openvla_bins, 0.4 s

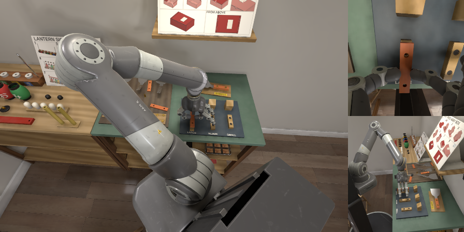R 101 10 855, 7 57 82, 100 2 -9, 16, tips 0 -22 158, 30 110 168, 0 17 160, -30 111 168. Base. Head -40 56. Camera 771, 0 -56 -83

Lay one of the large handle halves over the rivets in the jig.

128 131 131 127 128 128 2 128 128 128 128 128 128 128 128 128 128 128 128 128 128 128 128 128
